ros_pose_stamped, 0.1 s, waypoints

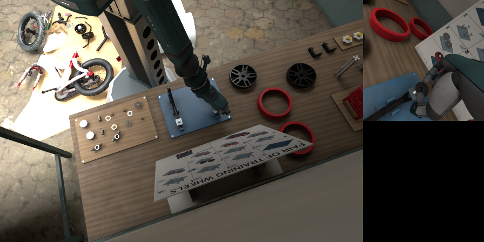R 101 632 49, -5 0 -100, 16 99 0, 14, tips 18 26 107, 18 65 108, 6 45 64. Base. Camera 417 752 825, -25 -25 -94, -55 83 -7
pose: {position: {x: 0.1012, y: 0.6319, z: 0.0489}, orientation: {x: -0.078, y: -0.997, z: 0.000, w: 0.024}}
gripper: {position: 0.0135}
thumb: {thumb_x: 0.0177, thumb_y: 0.0265, thumb_z: 0.1069}
index: {index_x: 0.0177, index_y: 0.0653, index_z: 0.1079}
middle: {middle_x: 0.0064, middle_y: 0.0446, middle_z: 0.0642}
base: {forward: 0.0000, left: 0.0000, turn_left: 0.000}

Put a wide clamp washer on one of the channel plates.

pose: {position: {x: 0.0986, y: 0.6314, z: 0.0451}, orientation: {x: -0.121, y: -0.991, z: -0.017, w: 0.058}}
gripper: {position: 0.0000}
thumb: {thumb_x: 0.0171, thumb_y: 0.0290, thumb_z: 0.1052}
index: {index_x: 0.0187, index_y: 0.0595, index_z: 0.1055}
middle: {middle_x: 0.0064, middle_y: 0.0447, middle_z: 0.0641}
